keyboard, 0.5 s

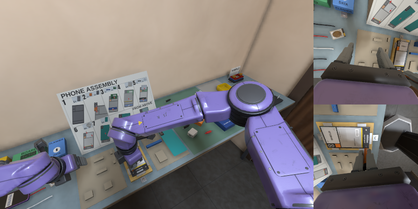R -96 558 279, 0 100 1, 64 0 -77, 11. L -309 541 261, -8 87 48, 89 -15 43, 70. Base. Camera 1451, 0 66 75, 100 0 0

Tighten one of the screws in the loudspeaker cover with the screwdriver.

R> s2 e30 x11
